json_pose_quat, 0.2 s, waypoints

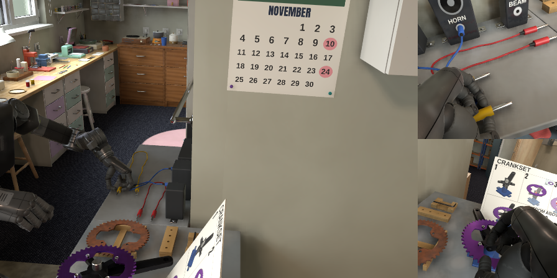R 424 -348 1022, 34 38 -86, 94 -13 31, 7, tips 17 31 106, 18 62 108, 6 44 74, -10 40 66, -22 39 60. L 464 140 840, 3 -42 -91, -100 -7 0, 7, tips 17 -31 106, 18 -63 108, 6 -43 74, -10 -40 66, -21 -39 60. Base. Camera 873 -1157 1578, -6 93 -36, 100 8 4
{"right": {"position": [0.424, -0.348, 1.022], "rotation": [0.025, -0.704, -0.658, -0.264], "gripper": 0.007, "thumb": [0.017, 0.031, 0.106], "index": [0.018, 0.062, 0.108], "middle": [0.006, 0.044, 0.074], "ring": [-0.010, 0.040, 0.066], "little": [-0.022, 0.039, 0.060]}, "left": {"position": [0.464, 0.140, 0.840], "rotation": [0.148, 0.715, -0.665, 0.158], "gripper": 0.007, "thumb": [0.017, -0.031, 0.106], "index": [0.018, -0.063, 0.108], "middle": [0.006, -0.043, 0.074], "ring": [-0.010, -0.040, 0.066], "little": [-0.021, -0.039, 0.060]}, "base": [0.000, 0.000, 0.000]}

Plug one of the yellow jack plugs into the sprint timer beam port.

{"right": {"rotation": [0.025, -0.704, -0.659, -0.264], "ring": [-0.010, 0.040, 0.065], "little": [-0.021, 0.039, 0.060]}, "left": {"position": [0.463, 0.148, 0.838], "rotation": [0.149, 0.716, -0.664, 0.158], "gripper": 0.006, "index": [0.017, -0.063, 0.107], "middle": [0.006, -0.044, 0.074], "ring": [-0.009, -0.040, 0.066], "little": [-0.021, -0.039, 0.059]}}
